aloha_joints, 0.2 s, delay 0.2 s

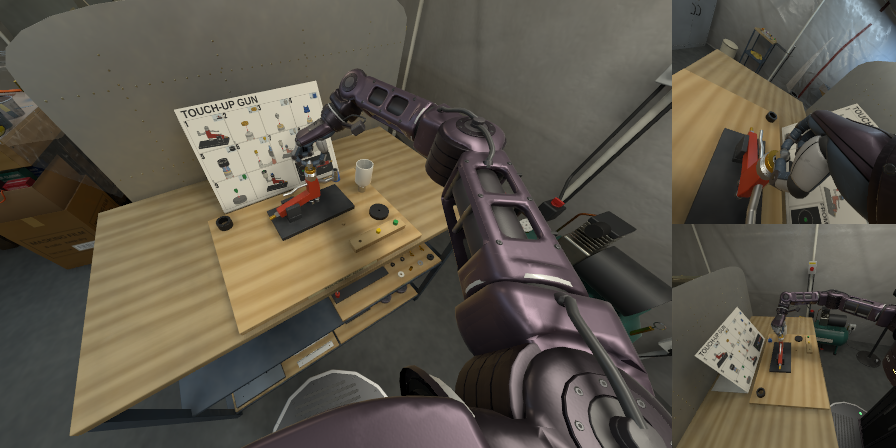R joints 93 31 -92 53 134 -73 -64, 598 -107 1032, -4 15 -99, 16 98 14, 5, tips 14 26 91, 15 49 91, 5 38 53, -9 36 47, -18 35 43. Torso joints 661. Base. Camera 125 -26 1378, 61 -20 -77, -31 -95 0
[1.623, 0.547, -1.597, 0.926, 2.331, -1.266, -1.118, 0.07, 0.014, 0.026, 0.091, 0.015, 0.049, 0.091, 0.005, 0.038, 0.053, -0.009, 0.036, 0.047, -0.018, 0.035, 0.043, 0.661, 0.000, 0.000, 0.000]

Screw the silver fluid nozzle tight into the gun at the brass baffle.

[1.629, 0.547, -1.595, 0.929, 2.330, -1.269, -1.112, 0.00, 0.014, 0.030, 0.089, 0.016, 0.044, 0.088, 0.005, 0.038, 0.053, -0.009, 0.035, 0.048, -0.018, 0.034, 0.043, 0.661, 0.000, 0.000, 0.000]
